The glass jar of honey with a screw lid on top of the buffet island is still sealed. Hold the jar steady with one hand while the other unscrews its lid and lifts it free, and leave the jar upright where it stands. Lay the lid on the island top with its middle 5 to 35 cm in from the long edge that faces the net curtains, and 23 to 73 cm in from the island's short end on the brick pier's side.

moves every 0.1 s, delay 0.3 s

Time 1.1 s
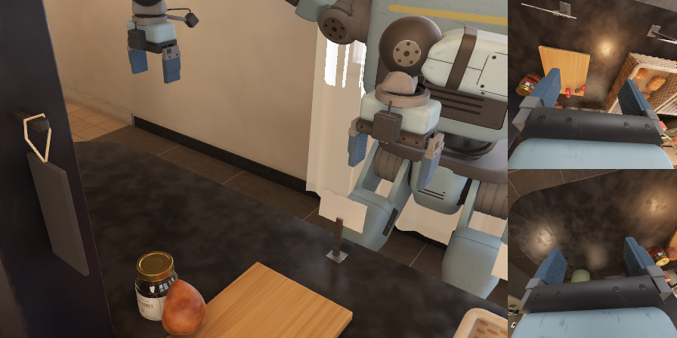C529 R447578490500600500578500437094e472510584 L548584395500600500578500437094e641551359

hold
R498500502499502499500 L499500499500498500500
R495500505497506499500 L496501499500496501500
R492500509494510498500 L492501499501493502500
R490500512492514496500 L488502498501491503500
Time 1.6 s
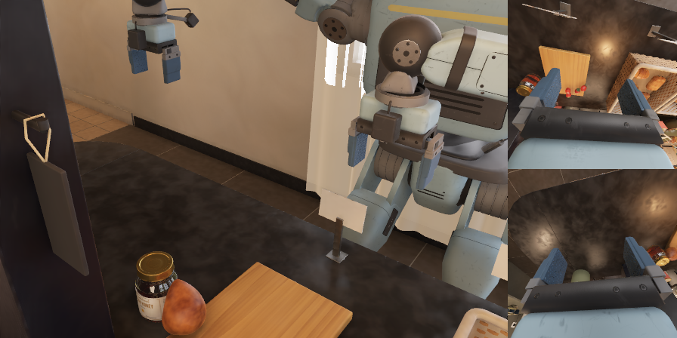C529 R447578490500600500577500437094e472510585 L548584395500600500578500437094e641551359

R489502514492516495500 L484503497501489504500
R489503514492516495500 L481504497502489503500
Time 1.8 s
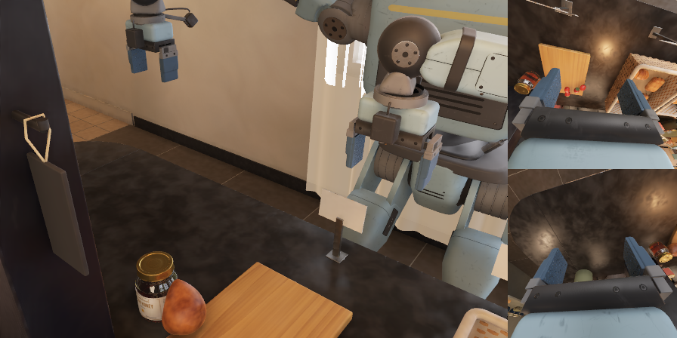C529 R445578492501600497573497432094e472511587 L547585394499600500580501440094e641551359

R490503513491515495500 L480504496502489503500
R490504512491515494500 L479504495501489504500
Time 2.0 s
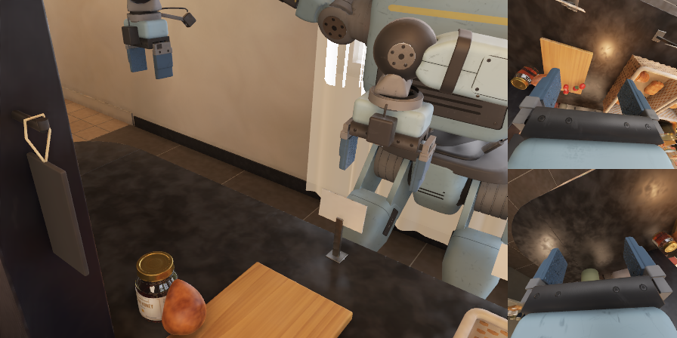C529 R443578495504599490565490424094e472516592 L544585394496600501585504447094e640552360

R491505512491515493500 L480504496501489504500
R492505512491515493500 L480504497502489503500
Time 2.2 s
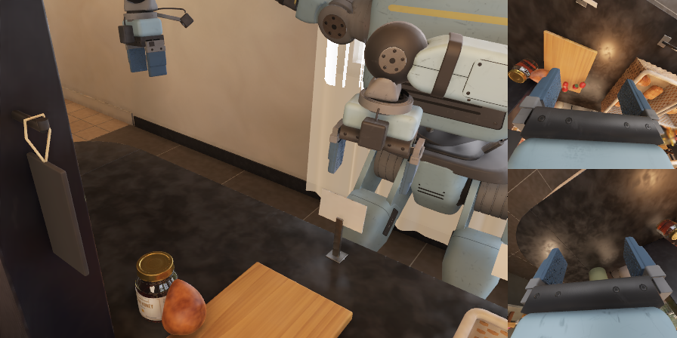C529 R441579498506598483555483418094e472521598 L540586393494600502589506454094e637553360

R493507511492515493500 L480505496503489503500
R493508510492515492500 L480505496502489503500
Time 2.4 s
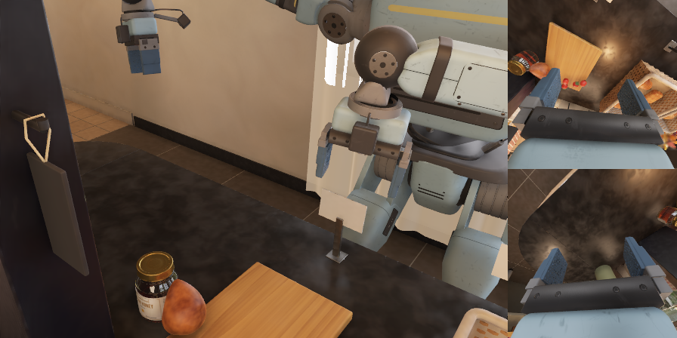C529 R439580500508597475544474414094e473528603 L535587392491600503592509462094e635554361

R493509507492514491500 L480505495502488503500
R494510506491513490500e503577502 L480504496503489503500
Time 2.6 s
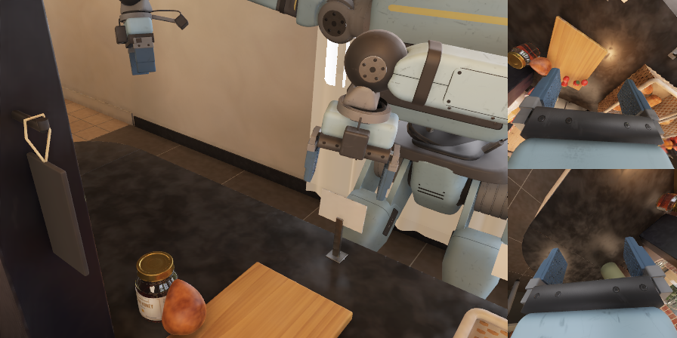C529 R437581503510594467532466412094e473538609 L531588391489599504595512471094e632555362

R495512505491513490500 L480504496503489503500
R495513503492513490500 L480505496503489503500
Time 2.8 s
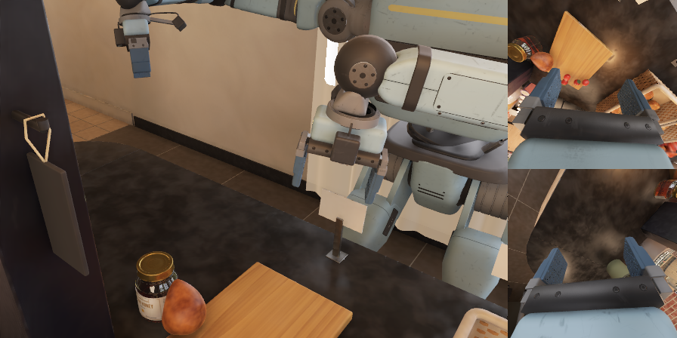C529 R436583505512591460519458411094e474550612 L526589390486599504597514479094e629556363

R496513501492513489500 L481505496503489504500
R497513498492512488500 L481505496503489503500
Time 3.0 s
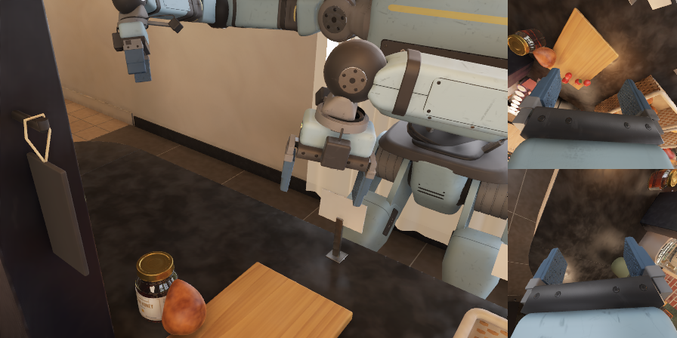C529 R434585506514587452507451413094e475567613 L522590389484599506598517488094e627557364

R497515496492511488500 L480505496503489503500
R496515494491511488500 L480505496503489503500
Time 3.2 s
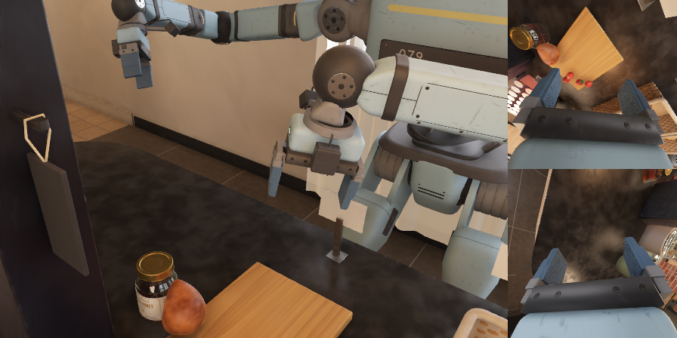C529 R433588507515582445494445416094e477579613 L517591389481598507598519497094e624558366

R497516491491511487500 L481505496503489503500
R498517487492510486500 L481506496504489503500
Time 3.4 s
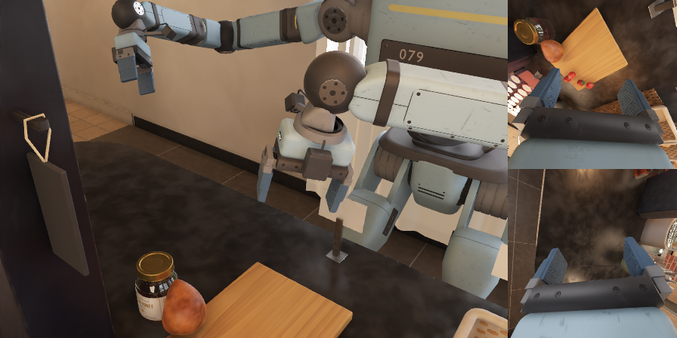C529 R432591506518577439481441421094e479586612 L513592388478597507598521506094e621559367

R498517484492509486500 L480506496504490503500
R498517481492508486500 L480506496504490503500
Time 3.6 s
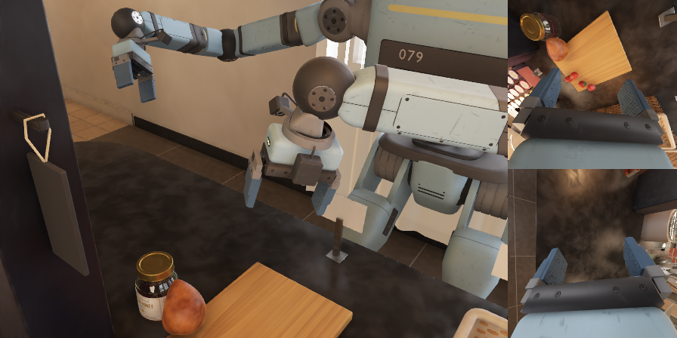C529 R432595505519570432469438428094e480592612 L508593387476597508596523515094e619560368

R500519477492508485500 L480506497504489503500
R500519473492507484500 L481506496504489502500
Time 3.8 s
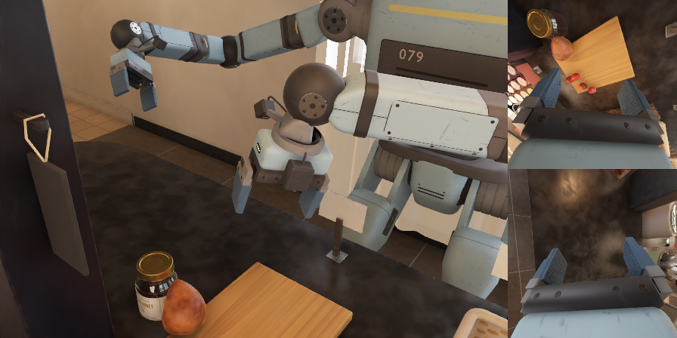C529 R431599502521564426457438434094e482597610 L504595386473596509594524524094e616561370

R501518468492506484500 L481506496504489502500
R502518463493506484500 L481507496504489503500
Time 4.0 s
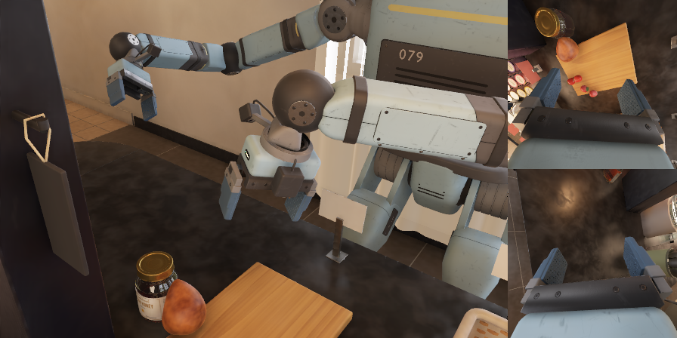C529 R431602497523556421446440441094e482602608 L500596386470595510591525533094e613562372

R504518459493505484500 L481508497505490503500
R505517455493504483500 L481507496505490503500
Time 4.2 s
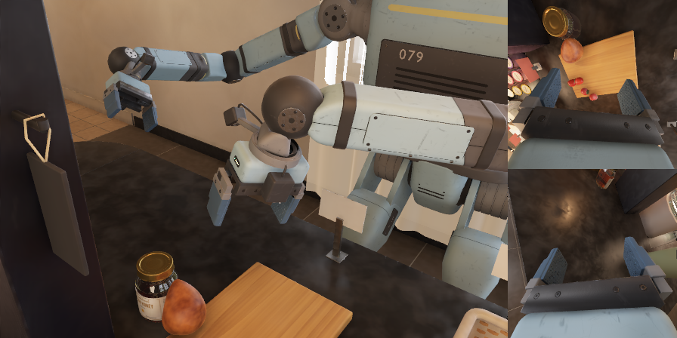C529 R431607491526548416436444448094e483607604 L495597385468594510588525541094e610563374

R507515451494503483500 L481507496505489503500
R508513449494502485500 L481508497505489502500
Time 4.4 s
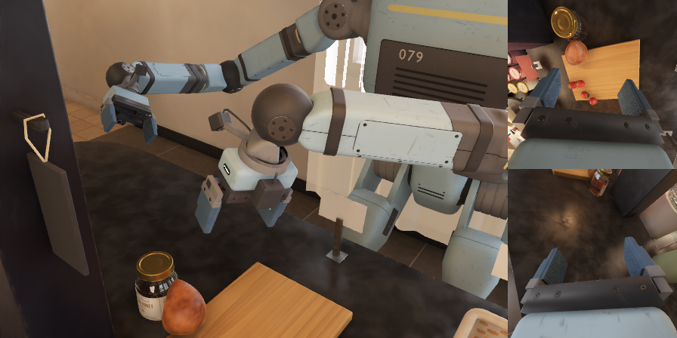C529 R431611482528540413427450454094e483613598 L491599384466593511583525549094e607564376

R510511449495501486500 L482508497505490502500
R512510449496501486500 L482508497505490502500
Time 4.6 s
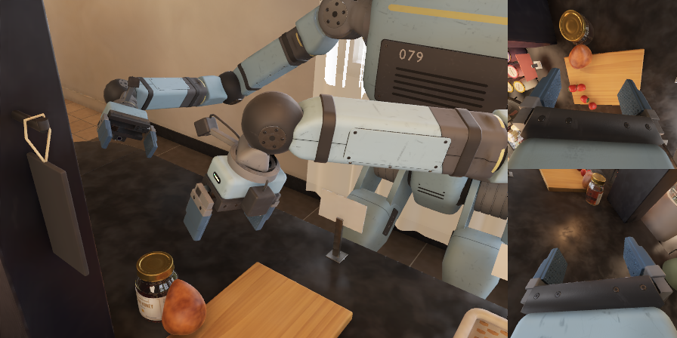C529 R432615472530532410420458458094e483620589 L487600383463592512579524557094e604566378

R513508448496500487500 L482509497505490503500
R514506448497499488500 L482509497506490503500
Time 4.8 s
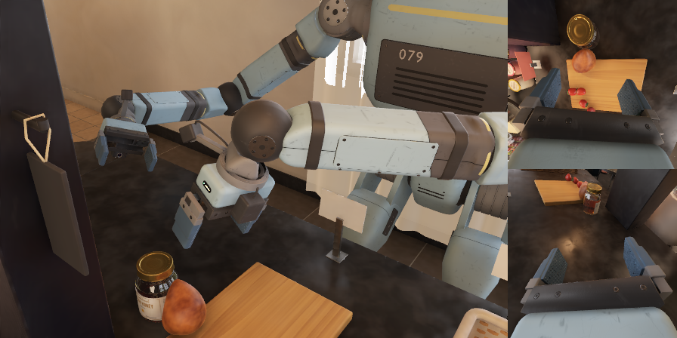C529 R434617460532524408415465461094e483625579 L482602383461591512573523564094e601567381

R515503449498499489500 L482510497506490502500
R517502450498499489500 L482511497506490502500
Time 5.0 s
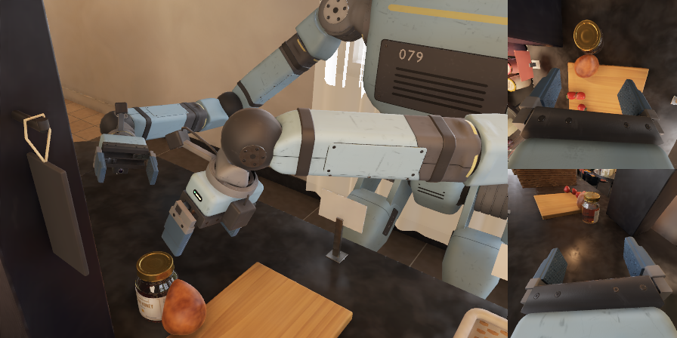C529 R437619448534517408411474462094e483629569 L478604382459590513568521570094e598568384

R519501450498498490500 L484510498505490502500
R521499451499497491500 L486510498506490502500
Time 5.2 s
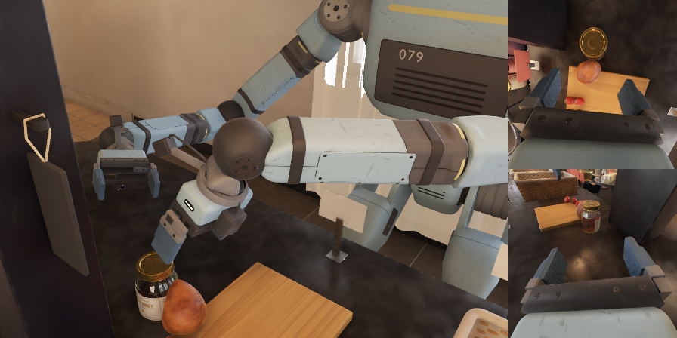C529 R440621437537512408410481461094e484632559 L474606381456589514562518576094e595569387

R521497454499498492500 L487509498506490502500
R520497460499498493500 L490507499506490502500
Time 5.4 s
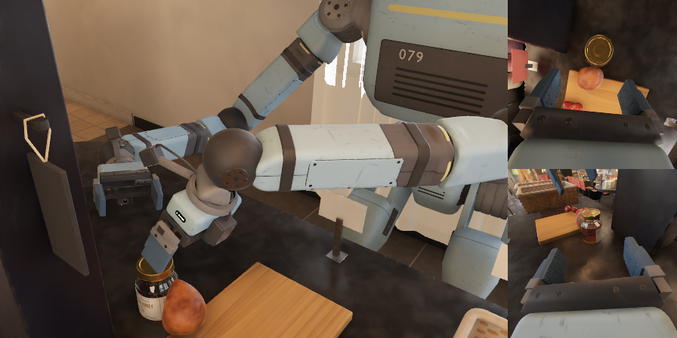C529 R443621425539507408409488461094e485633549 L470609381454587515556515582094e591570391

R516497471500498495500 L493505500505492502500
R510497482500499497500 L496504500504495501500
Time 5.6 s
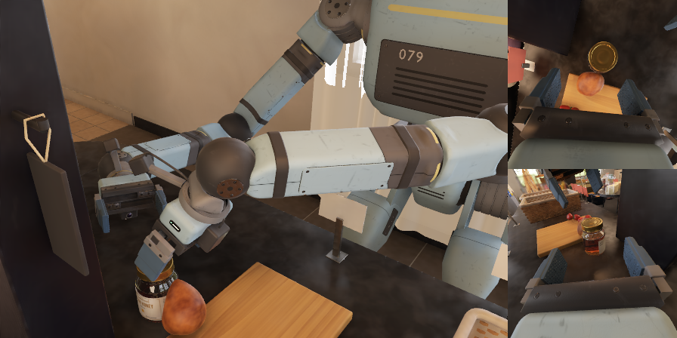C529 R448620414541503409409494458094e487634539 L467611381451586516549512586094e588571395

R505499491
R502500497 L499500500500499500500
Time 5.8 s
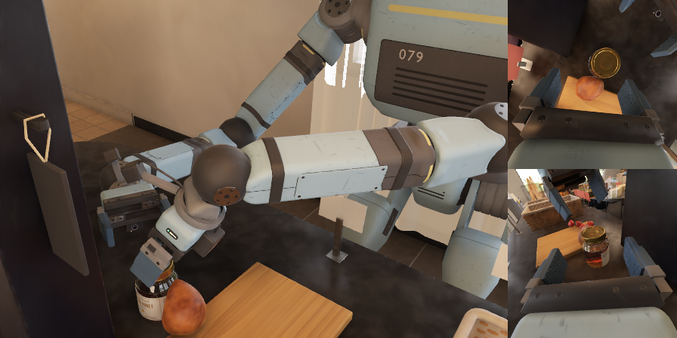C529 R452620406543501410410498457094e488633530 L465612381449585516542509590094e586572398

hold
L500500500
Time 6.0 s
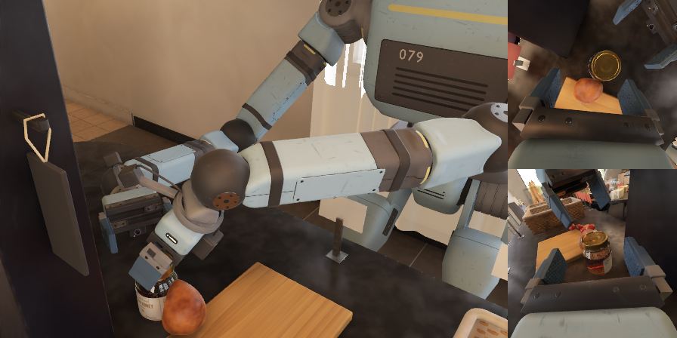C529 R454619403544500410410500456094e489633527 L465613381448584517540506592094e585572399

Re497499503
Re490494507
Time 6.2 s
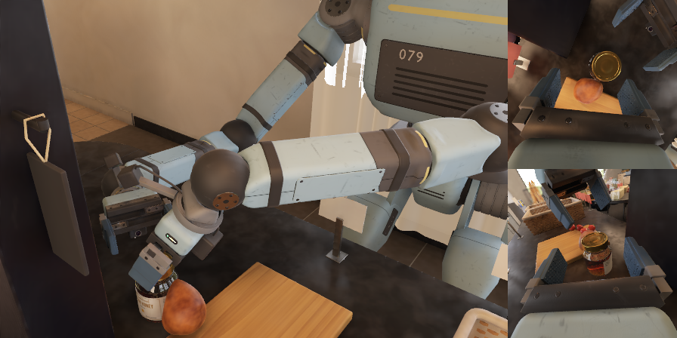C529 R454619402544500410410500456094e489633526 L464613381448584516539506592094e585572399

R500499500e482487512
Re478482515
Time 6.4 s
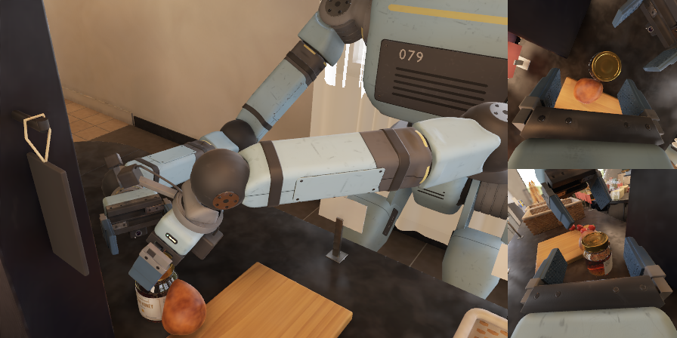C529 R454620402544500410410500456094e489633526 L464613380448584516539506592094e585572399

Re478480514
Re479479512
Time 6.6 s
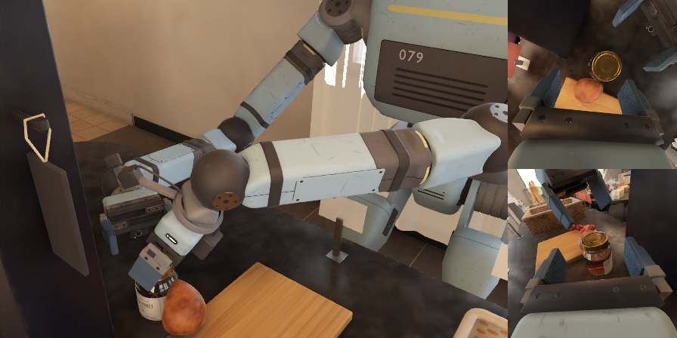C529 R454619402544500410410500456094e487632528 L464613380448584516539506592094e585572399

Re480478510
Re481478509
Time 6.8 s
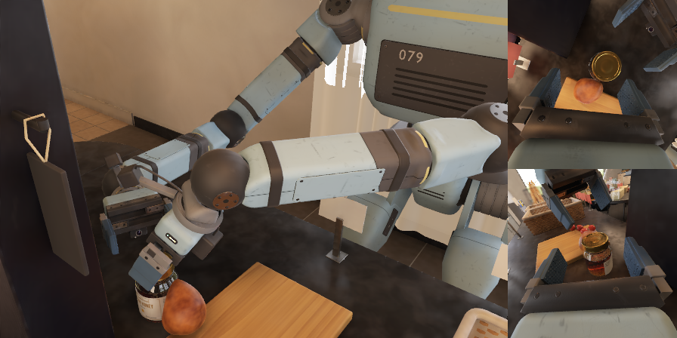C529 R454619402544500410410500456094e483628531 L464613381448584516539507592094e585572399

Re483477507
Re485478505
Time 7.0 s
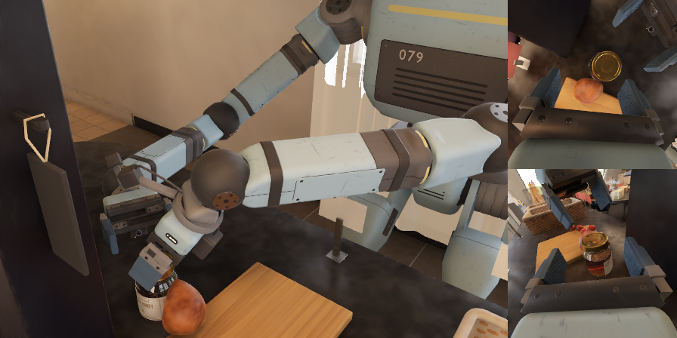C529 R454619402543500410410500457094e478623534 L464613380448584516539507592094e585572399

hold
R500501500
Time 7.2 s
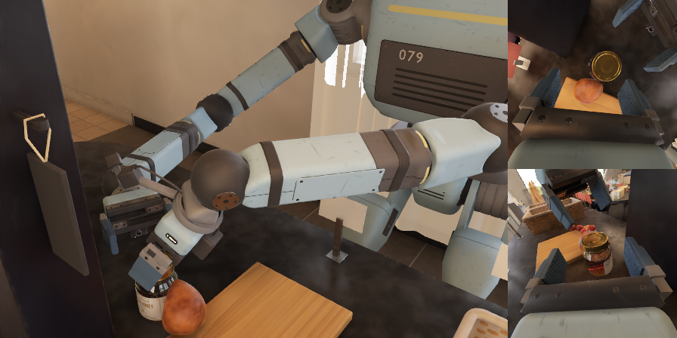C529 R454619402543500410410500457094e474619536 L464613381448584516539507592094e585572399

hold
hold
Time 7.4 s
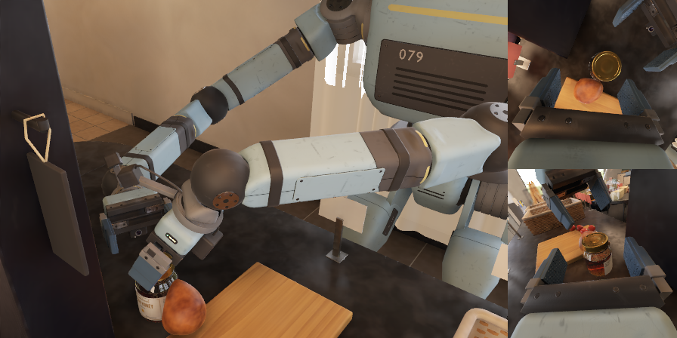C529 R454619402543500410410500457094e470614537 L464613380448584516539507592094e585572399

L501501499
L507505496
L512512493
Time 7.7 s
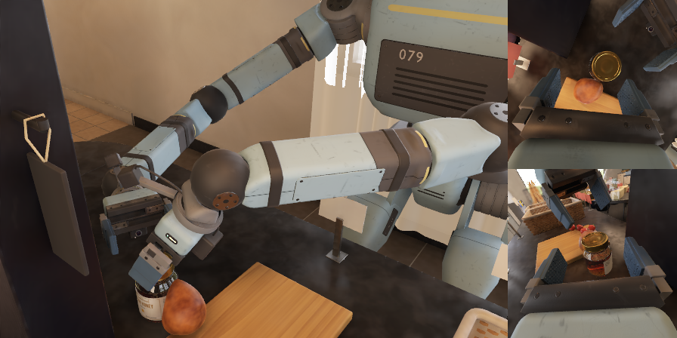C529 R454619402543500410410500457094e470613537 L464613381448584516539507592094e585572399

L512521492
L509528495
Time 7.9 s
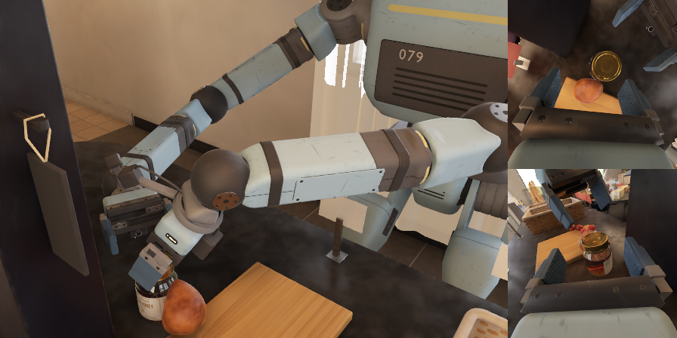C529 R454619402544500410410500456094e470613537 L465613380448584516539507592094e585572399

L505531498
L503531499
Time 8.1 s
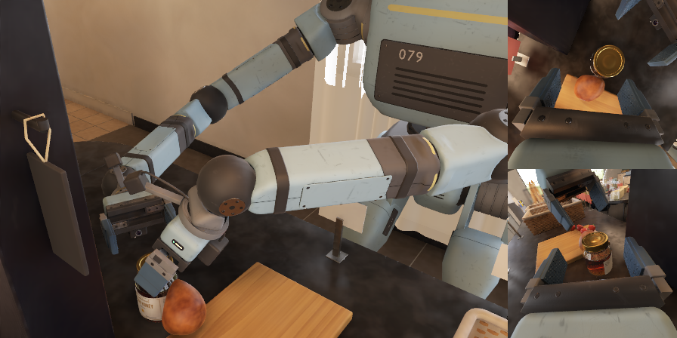C529 R454619402544500410410500456094e470613537 L467616379448584516539507592094e588575395

L502529499
R500500500 L501524499
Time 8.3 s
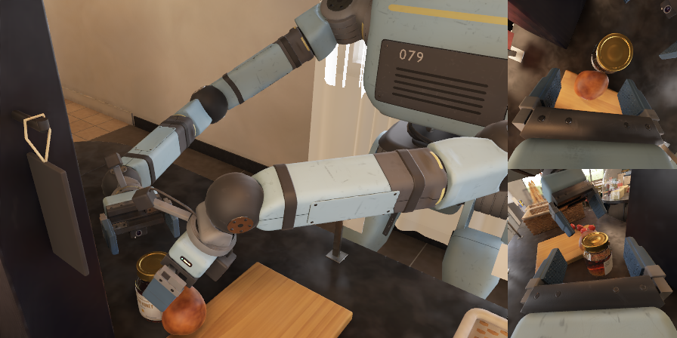C529 R454619402544500410410500456094e470613537 L469622378448584516539507592094e590578394

L500517500
L500510500
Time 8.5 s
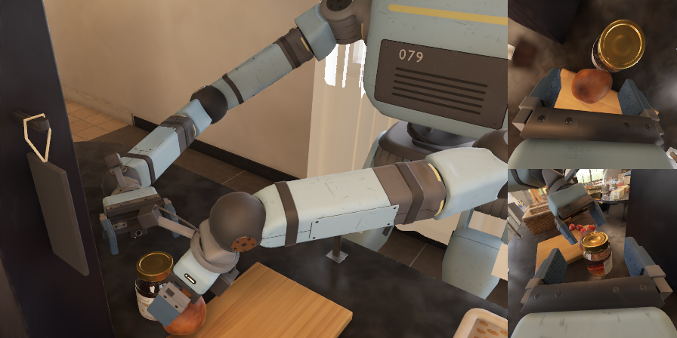C529 R454619402544500410410500456094e470613537 L470629377448584516539507592094e591582395

hold
L500502500
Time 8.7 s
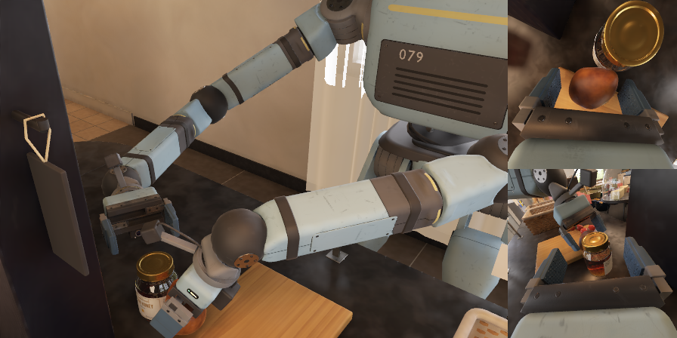C529 R454619402544500410410500456094e470613537 L470634377448584516539506592094e590584396

L500500500500500500460
hold
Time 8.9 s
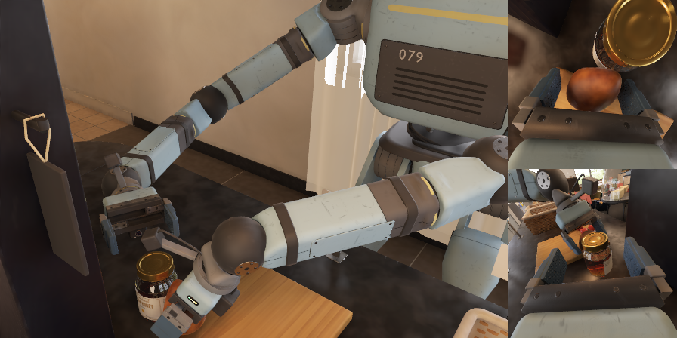C529 R454619402544500410410500456094e470613537 L470637377448584516539506592094e589585397

hold
hold
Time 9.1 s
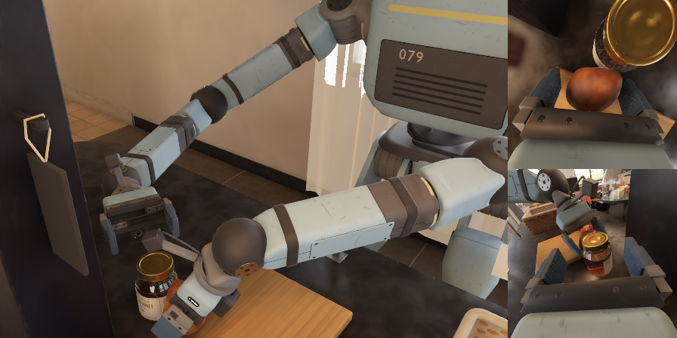C529 R454619402544500410410500456094e470613537 L470637377448584516539507592094e589585398

hold
hold
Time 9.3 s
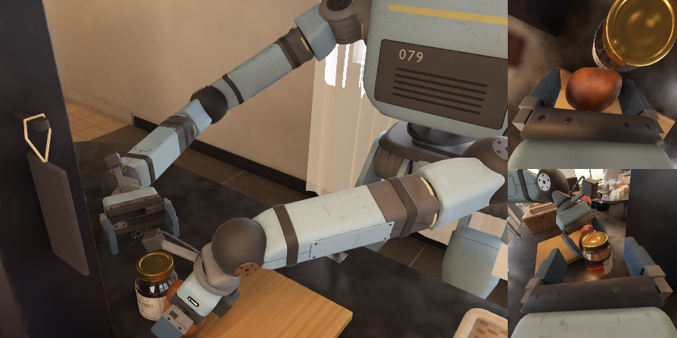C529 R454619402544500410410500456094e470613537 L470637377448584516539507592092e589585398

hold
L503498498
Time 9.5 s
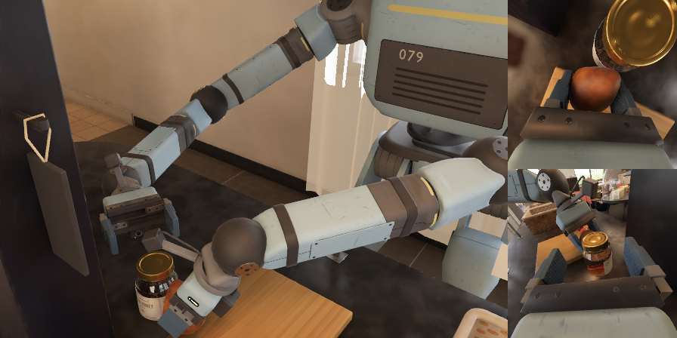C529 R454619402544500410410500456094e470613537 L470637377448584516539507592054e589585398

L507496495
L511496491
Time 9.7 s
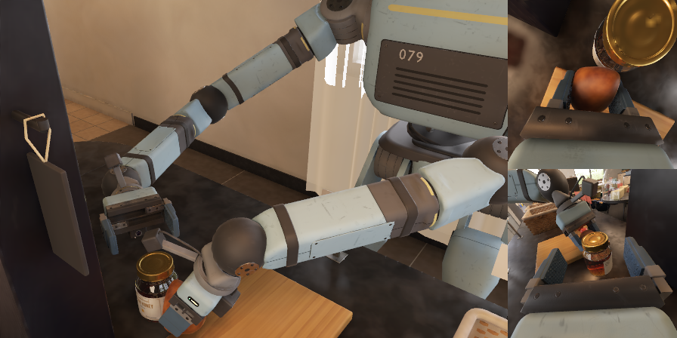C529 R454619402544500410410500456094e470613537 L470637377448584516539507592054e589585398

L514498489
L514502489
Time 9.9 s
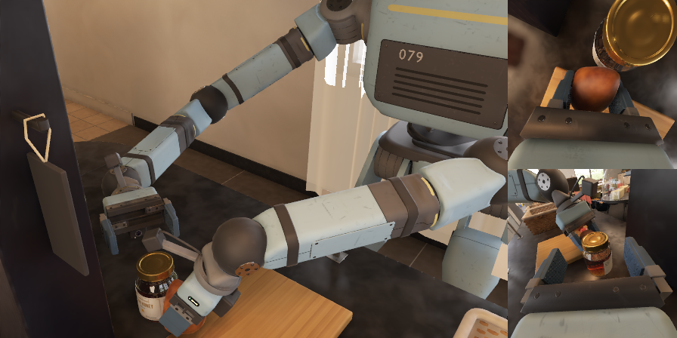C529 R454619402544500410410500456094e470613537 L471637377448584516539507592054e590585397

L512504490
L507503494
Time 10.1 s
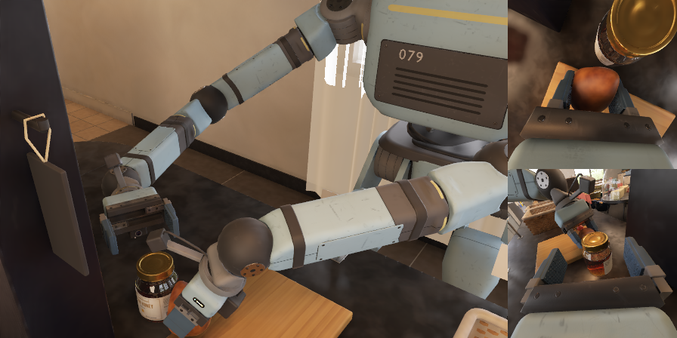C529 R454619402544500410410500456094e470613537 L473636375448584516539507592054e593585393

hold
hold
